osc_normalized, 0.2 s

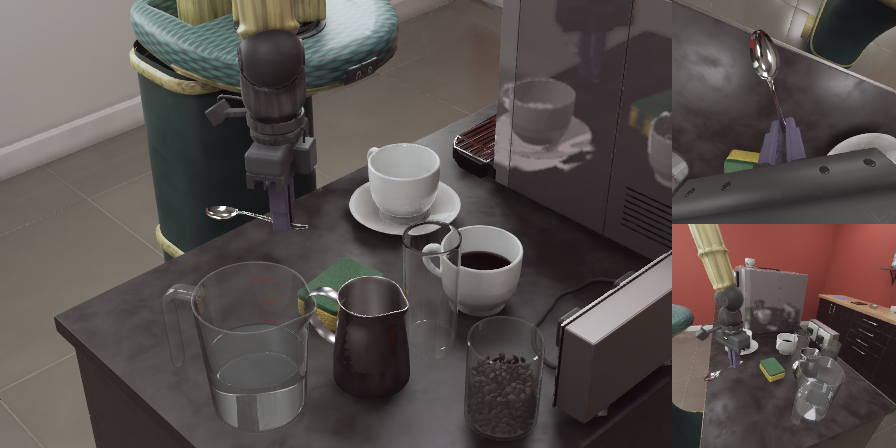R 358 -241 54, 2 -1 -100, -55 84 -2, 7. Camera 1284 -930 814, -64 53 -56, 66 75 -3

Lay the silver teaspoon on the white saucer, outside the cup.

[0.034, 0.148, 0.058, 0.012, 0.000, -0.317, 0.99]
